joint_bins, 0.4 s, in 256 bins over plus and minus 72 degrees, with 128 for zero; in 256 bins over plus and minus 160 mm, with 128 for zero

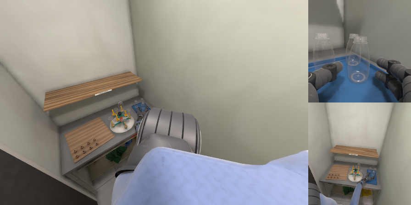R joints 1 20 39 61 35 -2 111, 459 -1088 836, 19 -98 -10, -98 -19 -1, 71, tips 0 -48 177, 15 46 178, -15 46 178. Torso joints 932. Base. Head -77 38. Camera 73 -93 1760, 18 -76 -62, -97 -23 0

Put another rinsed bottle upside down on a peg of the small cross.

132 133 128 117 126 132 131 119 128 128 128 128 128 128 128 128 128 127 128 128 128 128 128
